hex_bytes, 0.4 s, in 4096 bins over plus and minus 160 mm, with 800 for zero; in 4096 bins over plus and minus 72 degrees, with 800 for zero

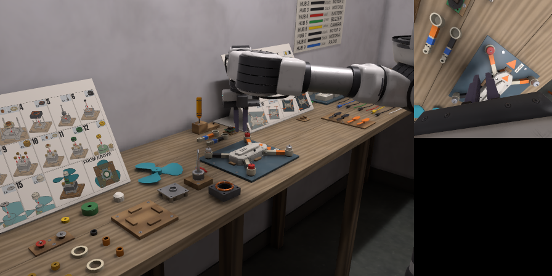R 106 426 1191, 3 100 -2, 100 -3 5, 14. Base. Camera 504, 0 36 93, 100 0 0

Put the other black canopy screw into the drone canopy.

B706897E68687EFB7AE01800800800
